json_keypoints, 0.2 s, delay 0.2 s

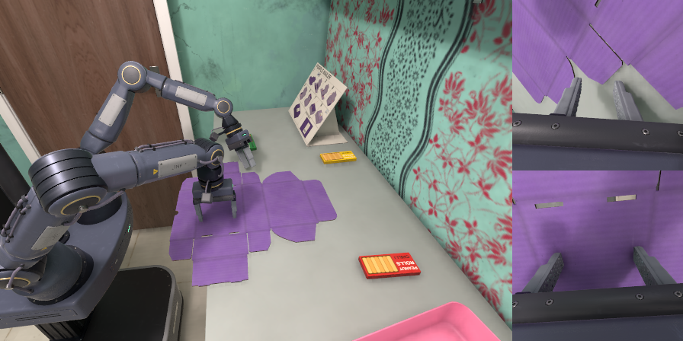R 508 -43 816, 0 0 -100, -100 0 0, 92. L 627 186 837, 34 -44 -83, -45 70 -56, 41. Base. Camera 588 -649 1402, 6 81 -58, 99 -11 -4
{"right": {"points": [508.7, -42.4, 935.5, 564.2, -42.6, 815.4, 452.6, -42.6, 815.7]}, "left": {"points": [586.2, 239.6, 937.2, 612.9, 207.7, 820.6, 640.2, 164.9, 854.4]}, "base": [0.0, 0.0, 0.000]}

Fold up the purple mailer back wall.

{"right": {"points": [508.7, -42.5, 935.5, 564.2, -42.8, 815.3, 452.6, -42.8, 815.7]}, "left": {"points": [583.6, 242.7, 932.8, 613.2, 205.1, 817.9, 645.4, 164.3, 858.5]}, "base": [-0.1, -0.1, 0.000]}
